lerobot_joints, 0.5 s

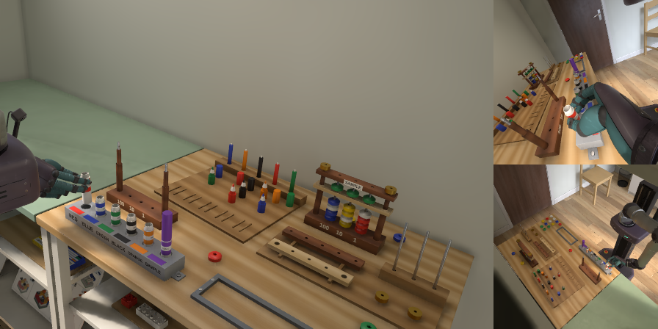R joints -64 70 0 110 123 -69 71, 347 126 104, 83 -29 -47, -31 -95 4, 16, tips 15 31 124, 24 62 126, 6 61 125, -10 43 56, -22 42 51. Torso joints 762. Base. Camera -161 -701 616, 75 51 -42, 60 -79 11
{"j1.pos": -63.8, "j2.pos": 70.3, "j3.pos": 0.3, "j4.pos": 110.3, "j5.pos": 122.9, "j6.pos": -69.1, "j7.pos": 71.2, "grip.pos": 16, "thumb_x.pos": 15.0, "thumb_y.pos": 30.6, "thumb_z.pos": 124.2, "index_x.pos": 23.6, "index_y.pos": 61.9, "index_z.pos": 125.6, "middle_x.pos": 6.4, "middle_y.pos": 60.8, "middle_z.pos": 125.0, "ring_x.pos": -10.2, "ring_y.pos": 43.2, "ring_z.pos": 55.9, "little_x.pos": -22.2, "little_y.pos": 41.8, "little_z.pos": 50.8, "t1.pos": 761.8, "forward.pos": 0.0, "left.pos": 0.0, "turn_left.pos": 0.0}

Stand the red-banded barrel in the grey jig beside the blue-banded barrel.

{"j1.pos": -64.2, "j2.pos": 70.8, "j3.pos": 0.4, "j4.pos": 110.4, "j5.pos": 122.5, "j6.pos": -68.2, "j7.pos": 72.8, "grip.pos": 1, "thumb_x.pos": 16.8, "thumb_y.pos": 41.9, "thumb_z.pos": 121.1, "index_x.pos": 22.2, "index_y.pos": 54.7, "index_z.pos": 123.5, "middle_x.pos": 6.2, "middle_y.pos": 56.6, "middle_z.pos": 123.2, "ring_x.pos": -10.3, "ring_y.pos": 43.4, "ring_z.pos": 55.7, "little_x.pos": -21.5, "little_y.pos": 41.9, "little_z.pos": 51.3, "t1.pos": 761.8, "forward.pos": -0.2, "left.pos": 0.0, "turn_left.pos": 0.0}
